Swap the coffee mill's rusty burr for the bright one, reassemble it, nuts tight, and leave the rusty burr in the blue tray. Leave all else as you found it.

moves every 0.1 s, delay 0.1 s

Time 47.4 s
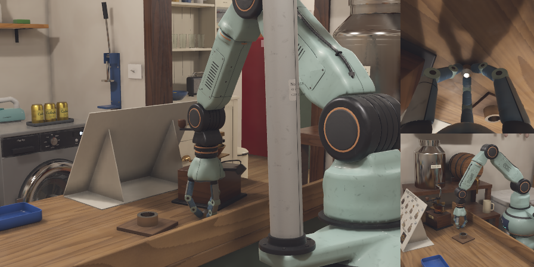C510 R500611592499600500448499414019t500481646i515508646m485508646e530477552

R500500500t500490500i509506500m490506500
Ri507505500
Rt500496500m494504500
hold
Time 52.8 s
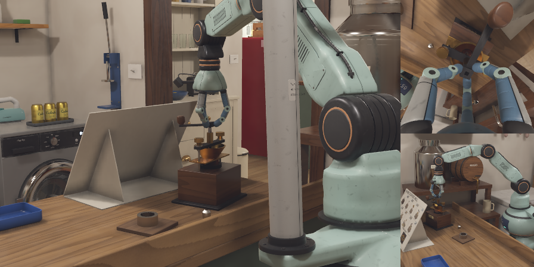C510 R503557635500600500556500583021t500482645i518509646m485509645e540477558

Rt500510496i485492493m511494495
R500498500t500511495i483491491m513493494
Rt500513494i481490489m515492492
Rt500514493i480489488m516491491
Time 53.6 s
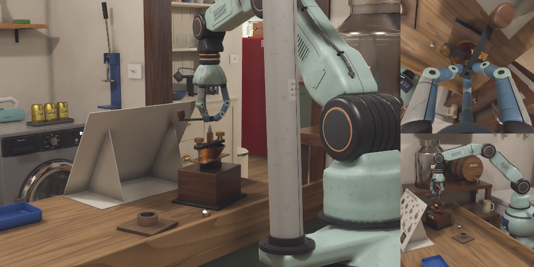C510 R502554634500600500556500583020t500483645i517509646m485509645e540476557

R488498480
R483500472
R479500466
R476501462
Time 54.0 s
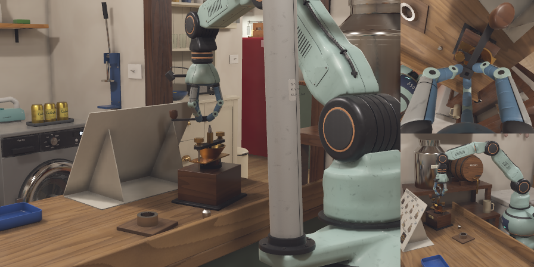C510 R496553624500600500556500583020t500483645i517510646m485509645e539471552

R476505461
R477515464500501501500
R480525469
R486534478
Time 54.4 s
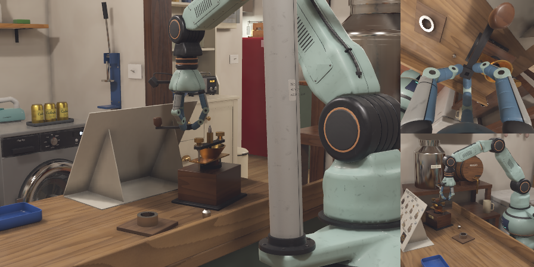C510 R486558608500600501557500582020t500483645i517509646m485509645e537466543

R492542486
R496545494
R498546499500501500500
R500547500
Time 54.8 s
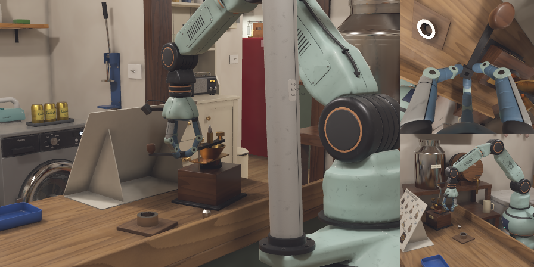C510 R483576603500600500557500582020t500483645i517509646m485509645e532469544

R500547500
R500546500500500501500
R500545500
R500540500
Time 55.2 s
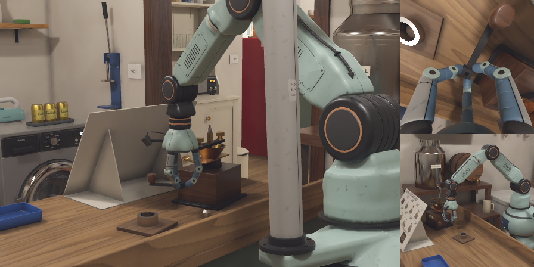C510 R483596603500600500558500582020t500483645i517509646m485509645e527477551

R500534500
R500524500
R500516500
R500508500
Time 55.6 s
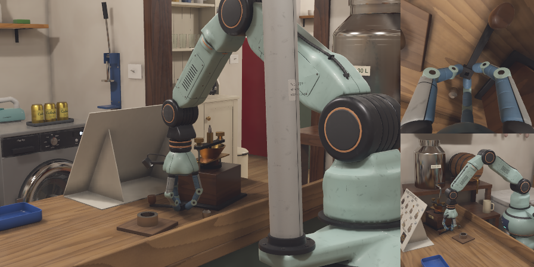C510 R483610603500600500558500581020t500483645i517509646m485509645e523485555

hold
hold
R500500500500501500500t500509496i484491491m512494494
Rt500503499i494497498m504498499
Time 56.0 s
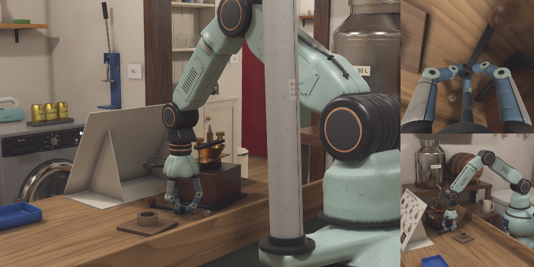C510 R483611603500600500558500581020t500483645i517509646m485509645e523486556

Rt500499500i501501500m499500500
Rt500497500i503502500m498502500
Rt500496500i504502500m496503500
Rt500488500i509506500m490506500
